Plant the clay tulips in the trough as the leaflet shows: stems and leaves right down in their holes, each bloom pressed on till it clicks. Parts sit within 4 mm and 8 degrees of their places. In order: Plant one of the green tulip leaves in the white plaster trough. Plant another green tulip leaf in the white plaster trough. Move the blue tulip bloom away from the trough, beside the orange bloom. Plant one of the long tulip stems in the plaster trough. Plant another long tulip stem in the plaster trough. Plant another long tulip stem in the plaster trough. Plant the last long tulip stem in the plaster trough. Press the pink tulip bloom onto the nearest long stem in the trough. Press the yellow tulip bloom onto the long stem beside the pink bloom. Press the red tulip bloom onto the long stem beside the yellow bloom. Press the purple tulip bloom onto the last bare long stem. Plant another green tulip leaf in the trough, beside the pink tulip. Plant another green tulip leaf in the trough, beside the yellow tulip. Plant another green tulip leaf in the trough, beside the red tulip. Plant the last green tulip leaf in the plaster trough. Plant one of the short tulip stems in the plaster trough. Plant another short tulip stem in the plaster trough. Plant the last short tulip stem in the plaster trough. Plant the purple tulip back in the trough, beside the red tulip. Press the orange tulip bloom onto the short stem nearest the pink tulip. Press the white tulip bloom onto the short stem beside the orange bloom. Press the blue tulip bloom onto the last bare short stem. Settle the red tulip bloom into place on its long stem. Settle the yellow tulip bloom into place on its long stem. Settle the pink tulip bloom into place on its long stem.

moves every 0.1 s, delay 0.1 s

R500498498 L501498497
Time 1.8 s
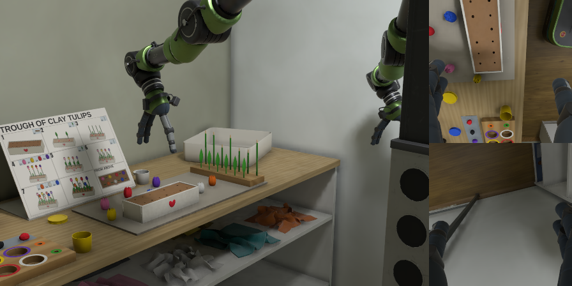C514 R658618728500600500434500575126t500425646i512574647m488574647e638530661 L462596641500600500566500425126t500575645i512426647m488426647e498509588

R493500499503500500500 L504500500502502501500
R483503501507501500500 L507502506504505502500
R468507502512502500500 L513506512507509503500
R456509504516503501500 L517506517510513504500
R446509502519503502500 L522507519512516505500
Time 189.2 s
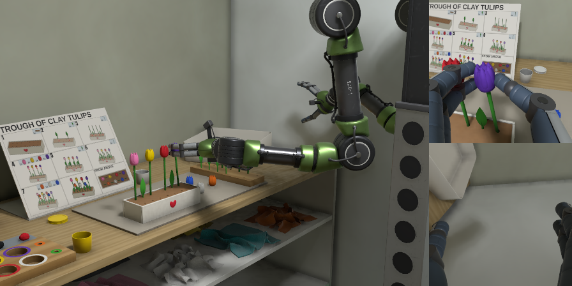C514 R590593803440512579492401509126t500425646i512574647m488574647e672600697 L476608676415513551552508585019t500500646i512463648m488465649e601598632

R500475499e500476500 L499474498e499477500
R501469498e499474501 L500468498e500474500
R502469499e499474501 L501468499e500474500
R501471500e499474501 L501471500e500474500
R501472500e499474501 L501472500e500474500
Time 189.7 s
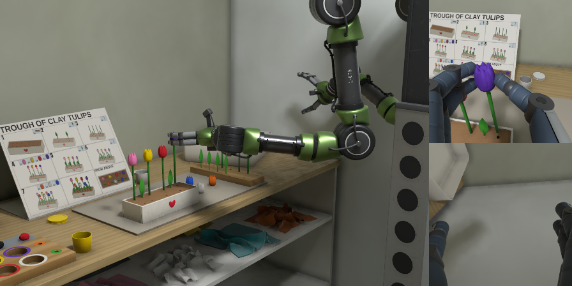C514 R590581803440512579492401509126t500425646i512574647m488574647e671589698 L476597676415513551552508585019t500500646i512463648m488464650e600588632

R501473499e500474500 L501473500e500474500
R501474499e500474500 L501474499e500474500
R501474499e500474500 L501474499e500474500
R501474499e500474500 L501474499e500474500
R501474499e500474500 L501474499e500474500
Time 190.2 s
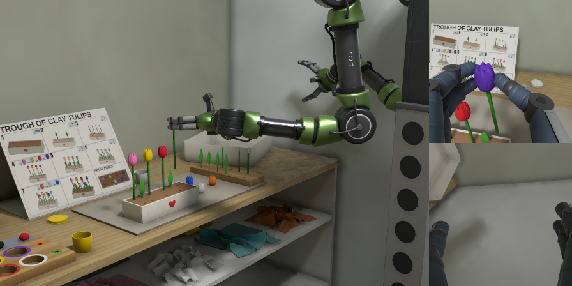C514 R590570803440512579492401509126t500425646i512574647m488574647e671577698 L476585676415513551552508585019t500500646i512463648m488464650e600576633

R501475499e500474500 L501475499e500474500
R501479499e501474498 L501478499e500474500
R501485499e502479498 L501485500e500479500
hold
hold
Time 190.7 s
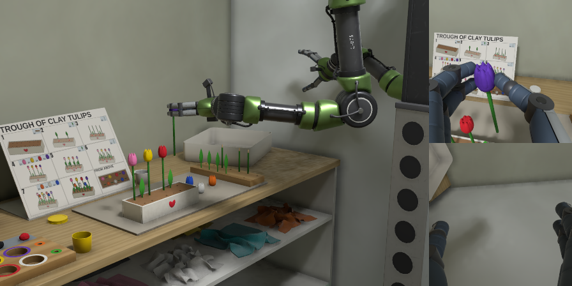C514 R590561803440512579492401509126t500425646i512574647m488574647e672569697 L476577676415513551552508585019t500500646i512463648m488464650e600568633

L501498499
hold
hold
hold
L503502503498503501500
L506506506495506503500
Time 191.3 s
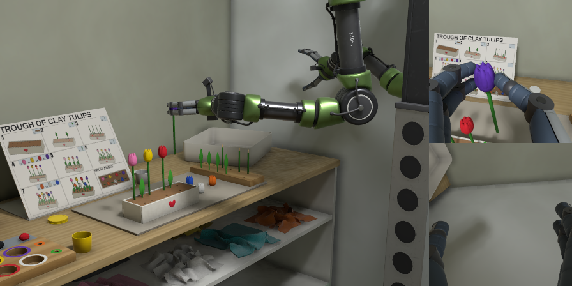C514 R590561803440512579492401509126t500425646i512574647m488574647e672568697 L476576676415513552553508585019t500500646i512463648m488464650e600567632

L509510511490510504500
L512513514487513505500
L513515517486515506500
L514516518485515506500
L514516518485516507500
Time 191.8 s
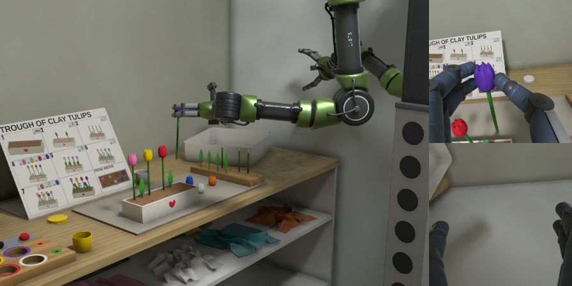C514 R590561803440512579492401509126t500425646i512574647m488574647e672568697 L481582683425517564566527570019t500500646i512463648m488464650e597567632

L514516518484516507500
L514516518484516506500
L514516519484516506500
L514516519485516506500
L514516519485516506500
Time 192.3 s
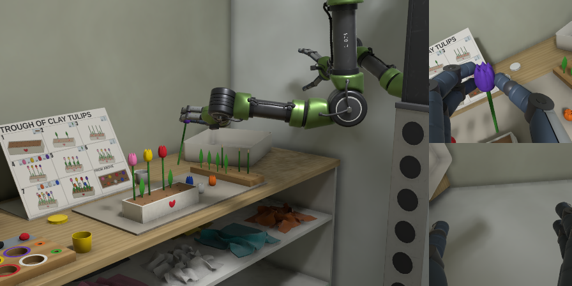C514 R590561803440512579492401509126t500425646i512574647m488574647e672568697 L487590692439526575576548544019t500500646i512463648m488464650e593568631

L514516519485515506500
L514516518484515507500
L514515519484516507500
L514515519484516506500
L514515519484516506500
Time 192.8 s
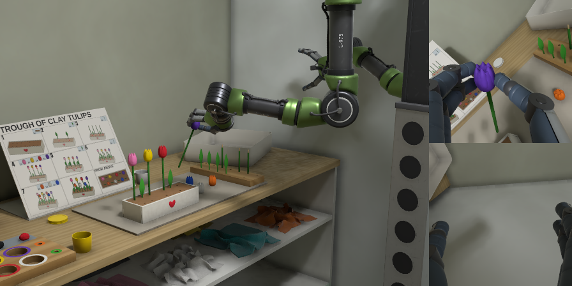C514 R590561803440512579492401509126t500425646i512574647m488574647e672568697 L493598700455539580577563513019t500500646i512463648m488464650e588568631

L514516519485516506500
L514516519485516506500
L514516520485516507500
L514515520484515507500
L514515520484515507500
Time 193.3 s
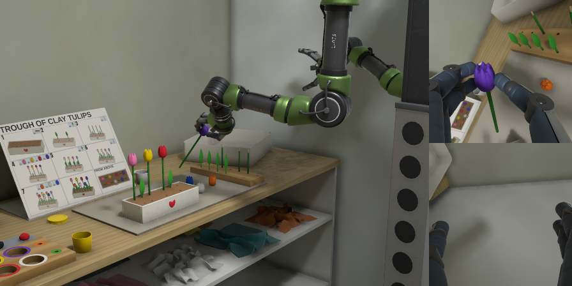C514 R590561803440512579492401509126t500425646i512574647m488574647e672568697 L499605709469554578569569480019t500500646i512463648m488464650e582568632

R501499500 L514515520484515506500
L515516520484516506500
L514515520485516506500
L514516519485516506500
L514515520485516507500
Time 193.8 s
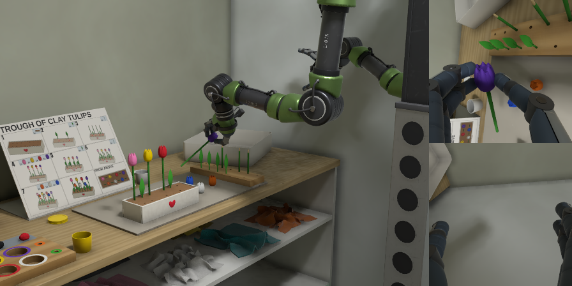C514 R590561803440512579492401509126t500425646i512574647m488574647e672568697 L505613718480569570554567449019t500500646i512463648m488464650e576568637

L515516520484516507500
L515515521484516507500
L514515520484515506500
L514515520485515506500
L513514519486514506500
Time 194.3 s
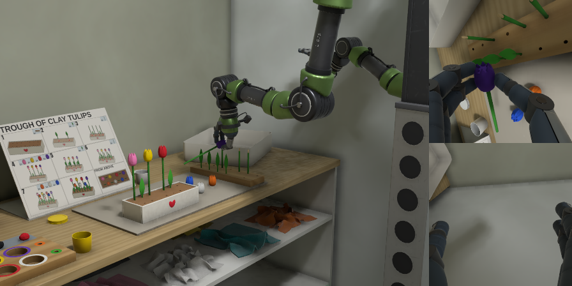C514 R590561803440512579492401509126t500425646i512574647m488574647e672568697 L511620726487581557535557426019t500500646i512463648m488464650e572567643

L512512515488512505500
L509509511491509504500
L506505506
L503502502498502501500
L501500500
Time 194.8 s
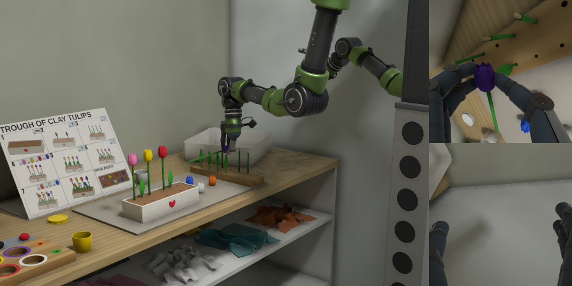C514 R590561803440512579492401509126t500425646i512574647m488574647e672568697 L515625731489588546520547414019t500500646i512463648m488464650e569565651

hold
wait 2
L502506499498500501500
L503513498495500503500
L504519497
L503525496t500486493i500504498m500516498
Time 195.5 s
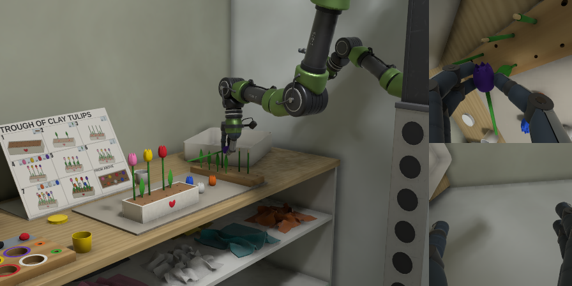C514 R591561803440512579492401509126t500425646i512574647m488574647e672568697 L515626732487589544519545413019t500496645i512460648m488461650e569565652

L502529495t500489495i500509497m500521497
L501530495t500489496i500514498m500520499
L499514499t500484492i500519497m500516499
L501507496499500500500i500523497
L501502496m500518498
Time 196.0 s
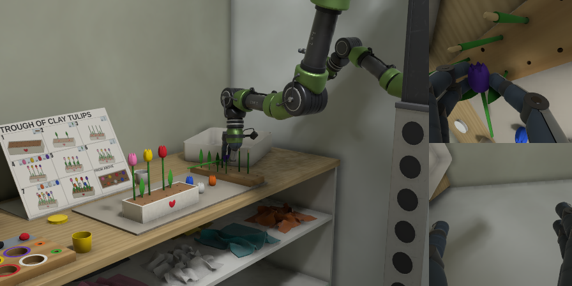C514 R590561804440512579492401509126t500425646i512574647m488574647e672568697 L516635731487590542518544412019t500493645i512456647m488458650e568565653

hold
hold
hold
Li500511500m500515498
Lt500485492i500512500m500517498
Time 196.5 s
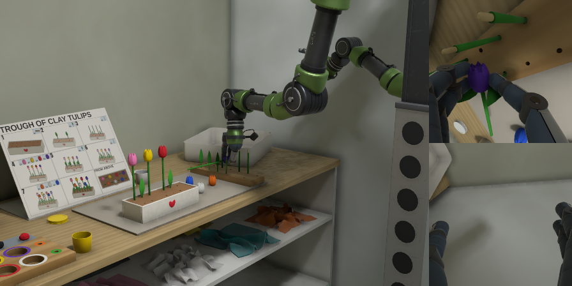C514 R591561803440512579492401509126t500425646i512574647m488574647e672568697 L516636731487590542518544412019t500493645i512457647m488458650e568565653

R500499498
Lt500486493i500514499m500519498
Lt500486493
hold
Lt500485492i500514499
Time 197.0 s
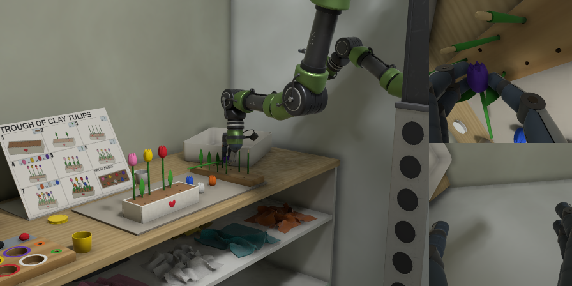C514 R590561803440512579492401509126t500425646i512574647m488574647e672568697 L516636731487590542518544412019t500492646i512455647m488457650e568565653

hold
hold
hold
Lt500490493i500504499m500512498
Lt500511500i500513499m500511498
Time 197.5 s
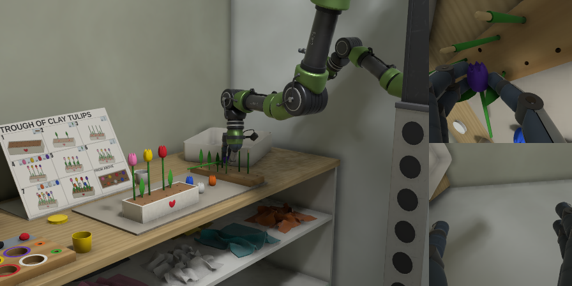C514 R590561803440512579492401509126t500425646i512574647m488574647e672568697 L516636731487590542518543412019t500492646i512455647m488456650e568565653

hold
Li500513499
Lt500504499i500509499
Lt500500497i500509498m501509498
Lt500500496i500509499m501509498
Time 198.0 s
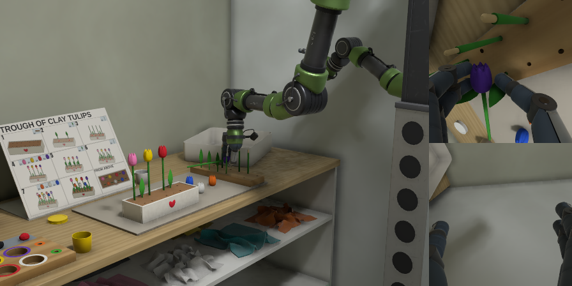C514 R591561803440512579492401509126t500425646i512574647m488574647e672568697 L516635732487590542518544412025t500501645i512459646m488459649e568565653

hold
hold
hold
hold
L500496495
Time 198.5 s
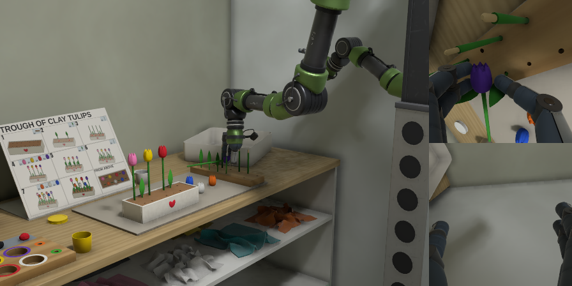C514 R591561803440512579492401509126t500425646i512574647m488574647e672568697 L516635732487590542518544412025t500501642i512459646m488459648e568565653

L501490494
L501483495
L501477496
L501476499
L500477501
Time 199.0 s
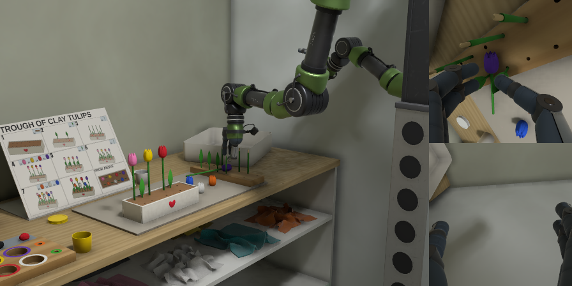C514 R590561803440512579492401509126t500425646i512574647m488574647e672568697 L516628730487590542518543412017t500501642i512467646m488467647e569565652

L501485501
hold
hold
hold
L500499499
hold
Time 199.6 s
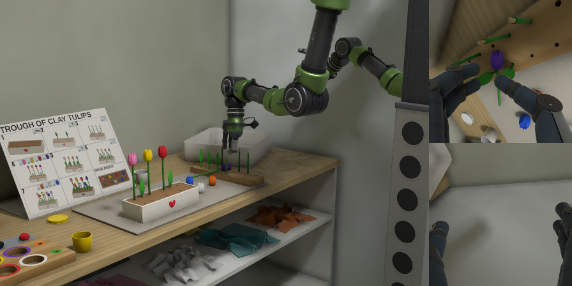C514 R590561803440512579492401509126t500425646i512574647m488574647e672568697 L516625731487590542518543412017t500501642i512467646m488468647e569565652

hold
hold
L500499500
hold
hold
L500500499
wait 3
L499502496503500498500
L498505493507500495500
L496509490511500492500
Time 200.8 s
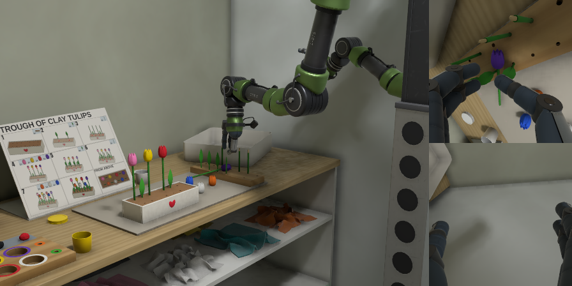C514 R590561803440512579492401509126t500425646i512574647m488574647e672568697 L515625731488589543519545412017t500501642i512467646m488468647e569565651

L495512490513500491500
L496515491511500493500
L498519494507500495500
L500521497
L502520500502500499500
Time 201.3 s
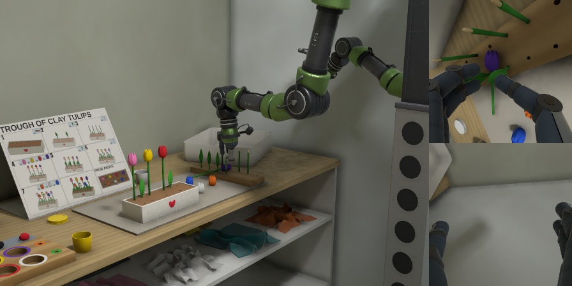C514 R590561803440512579492401509126t500425646i512574647m488574647e672568697 L514632728498583556524555420017t500501642i512467646m488468647e569566647

L502514501
hold
hold
hold
Li500497501m500509500
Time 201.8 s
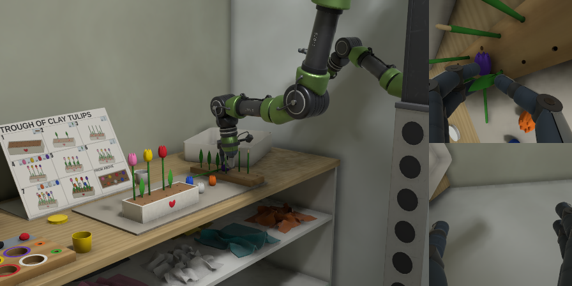C514 R590561803440512579492401509126t500425646i512574647m488574647e672568697 L514636728498582557524556420017t500501642i512467646m488468647e569566647

Lm500515500
Li500497501m500515500
Lm500515499
Lm500516498
Lm500513497
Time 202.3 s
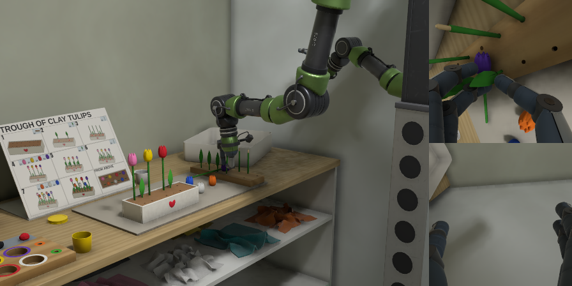C514 R590561803440512579492401509126t500425646i512574647m488574647e672568697 L514636728498582557524555420009t500502642i512465647m488486647e569566647

Lt500502500m500517496
Lt500504499m500518494
Lt500505498m500519492
Lt500504498m500507496
Lm500499499
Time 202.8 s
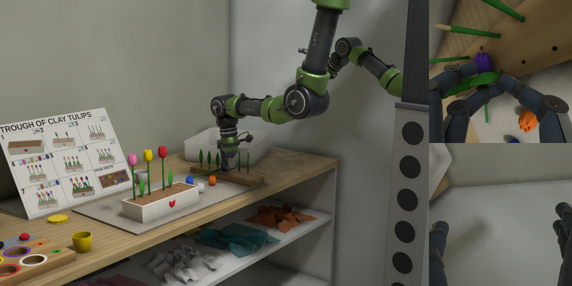C514 R590561803440512579492401509126t500425646i512574647m488574647e672568697 L514636728498582557524555420008t500508641i512465647m488501643e569566647

Lm500495501
hold
Lm500497501
Lt500489499i500498500m500485502
Lt500482495
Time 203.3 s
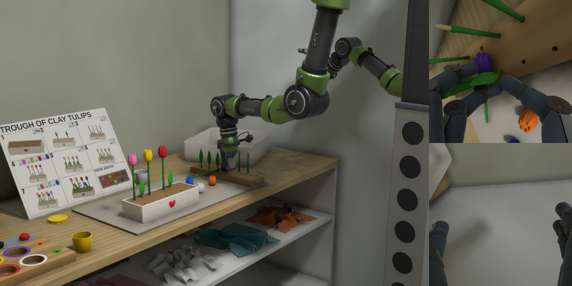C514 R590561803440512579492401509126t500425646i512574647m488574647e672568697 L514636728498582557524555420010t500507640i512464647m488495644e569566647

Lm500485502
Lm500484502
Lt500495497m500485501
Lt500495496
Lt500495495i500502499m500493500
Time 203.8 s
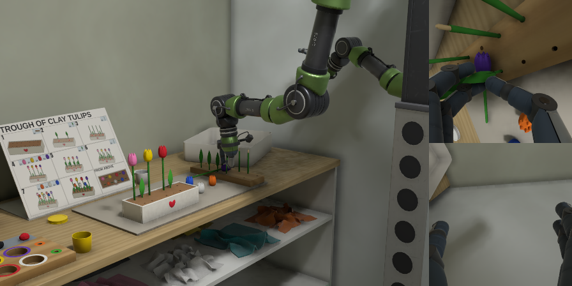C514 R590561803440512579492401509126t500425646i512574647m488574647e672568697 L514636728498582557524555420007t500491636i512461647m488474647e569566647

Li500503499
Li500505498
Lt500502501i500502500
Lt500503503i500500501
Lt500504503i500498501
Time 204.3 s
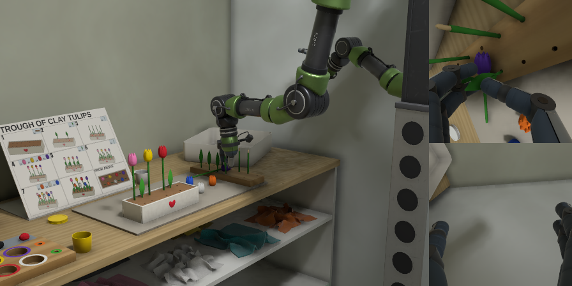C514 R590561803440512579492401509126t500425646i512574647m488574647e672568697 L514636728498582557524555420005t500488632i512464646m488469647e569566647

hold
Lt500501501
L500498499
L500494498
L499487497
L499481497500499500500
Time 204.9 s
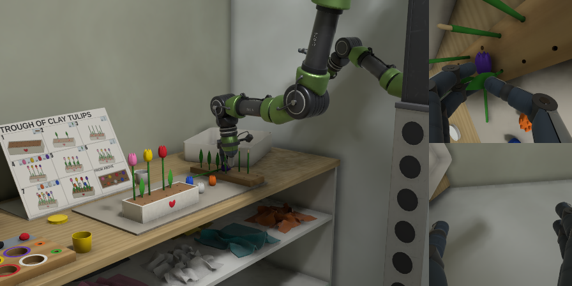C514 R590561803440512579492401509126t500425646i512574647m488574647e672568697 L514636728498582557524556420008t500491635i512463646m488469647e569566647

L498476497
L499476497
L499479497
L500487498
L500493499
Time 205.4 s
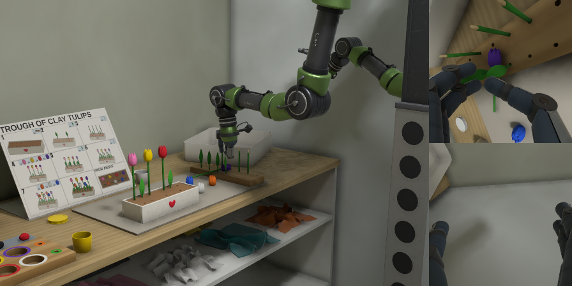C514 R590561803440512579492401509126t500425646i512574647m488574647e672568697 L513626727497582557525556421008t500491635i512463646m488469647e570566646

hold
hold
hold
L501504502496501501500
L502509505493501502500
L503516506493501503500
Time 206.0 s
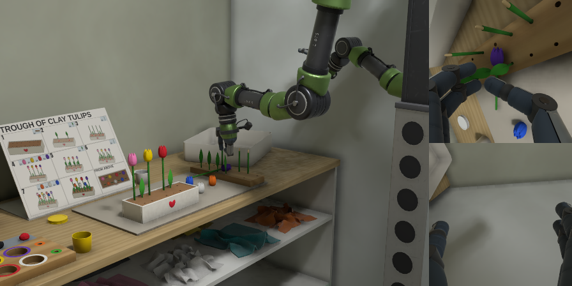C514 R590561803440512579492401509126t500425646i512574647m488574647e672568697 L513626727497584555524554419008t500491635i512463646m488469647e569566648

L503520505494500502500
L504522503
L503520501
L502514500
L501507499
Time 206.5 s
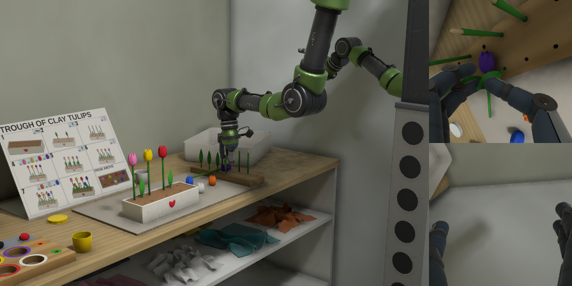C514 R590561803440512579492401509126t500425646i512574647m488574647e672568697 L514635729496587549523549416008t500491635i512463646m488469647e567565651

hold
hold
hold
Li500501500m500513501
Lm500514500
Lm500515499
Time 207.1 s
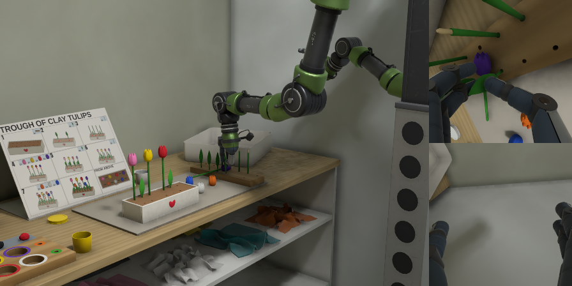C514 R590561803440512579492401509126t500425646i512574647m488574647e672568697 L514636729496587549523549416004t500491635i512463647m488477648e567565651

Lm500516497
Lm500517496
hold
Lt500498500m500515496
Lt500497499
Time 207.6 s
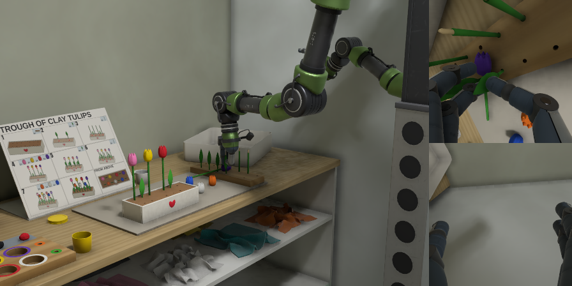C514 R590561803440512579492401509126t500425646i512574647m488574647e672568697 L514636729495587549523549416003t500492636i512463647m488482648e567565651

Lt500495498
Lt500494497
hold
hold
L502498500499500502500
L502495500499500504500
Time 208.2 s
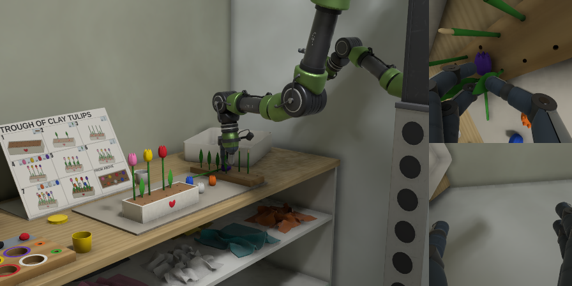C514 R590561803440512579492401509126t500425646i512574647m488574647e672568697 L514636729495587549523549416002t500491636i512463647m488481649e568565651

L502488500
L501480499
L500470498500500501500
L499464494
L493466479499500501500
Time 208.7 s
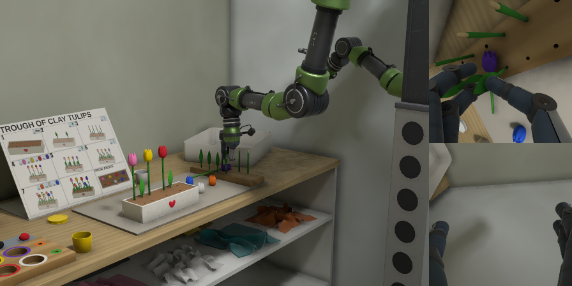C514 R590561803440512579492401509126t500425646i512574647m488574647e672568697 L515628729492587548521549415002t500492636i512463647m488482649e569566649

L487474461
L481482447500500501500
L479488441500500502500
L478491439
L479492439
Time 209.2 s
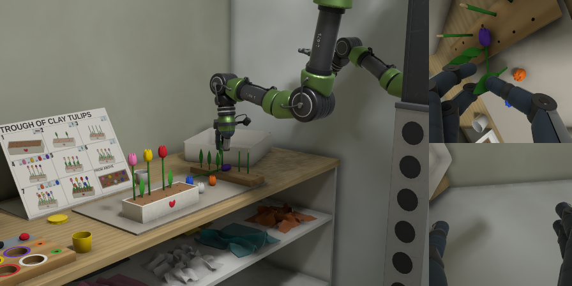C514 R590561803440512579492401509126t500425646i512574647m488574647e672568697 L508618710491587548520549415002t500492636i512463647m488482649e574568640

L479492439499500502500
L478492439
L477492440499500502500
L475494440
L472495441499500502500
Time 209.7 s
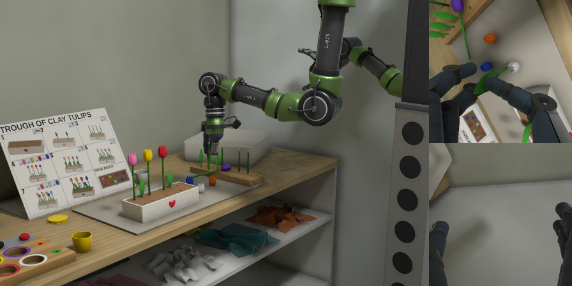C514 R590561803440512579492401509126t500425646i512574647m488574647e672568697 L498615684489587548519549415002t500492636i512463647m488482649e578568635

L469497443
L466498445
L464500446499500502500
L461501447
L460502448499499502500
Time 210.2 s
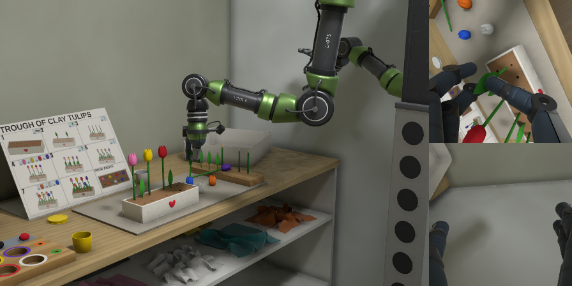C514 R590561803440512579492401509126t500425646i512574647m488574647e672568697 L483614659488587548518549415002t500492636i512463647m488482649e570567634

L459502449499499502500
L460502450
L461502451499500502500
L463502454
L468506464
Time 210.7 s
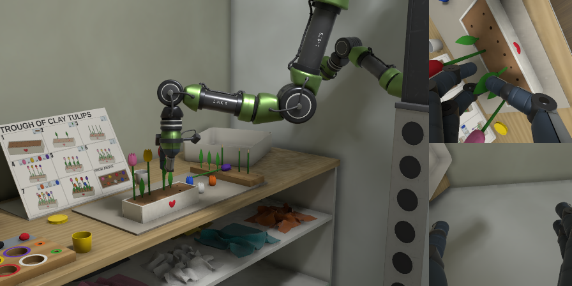C514 R590561803440512579492401509126t500425646i512574647m488574647e672568697 L465616638486587547517549415002t500492636i512463647m488482649e554564630

L474511476
L481516490499500501500
L486517499
L493512503
hold
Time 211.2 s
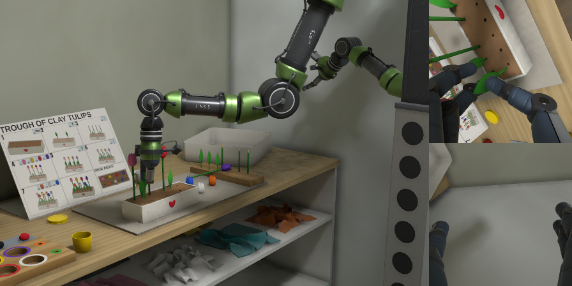C514 R590561803440512579492401509126t500425646i512574647m488574647e672568697 L455622630486587547516549414002t500492636i512463647m488482649e545561628

hold
L501499500
hold
hold
L503500501
L505502501
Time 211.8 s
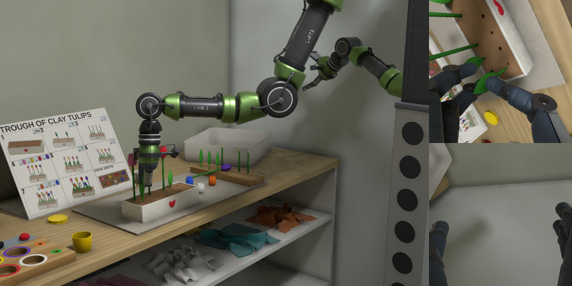C514 R590561803440512579492401509126t500425646i512574647m488574647e672568697 L454623631485587547516549414002t500492636i512463647m488482649e546561629

L505503501
L504503500
L502504500
L502505500
hold
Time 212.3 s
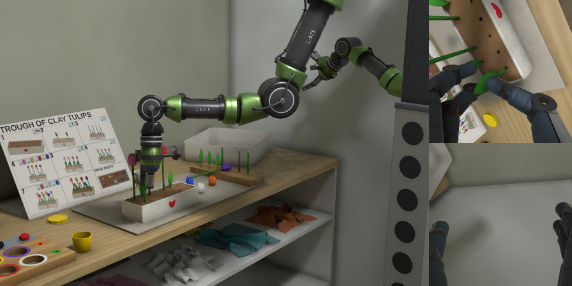C514 R590561803440512579492401509126t500425646i512574647m488574647e672568697 L455625631485587547516549414002t500492636i512463647m488482649e546561629

hold
hold
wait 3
L502499500
hold
hold
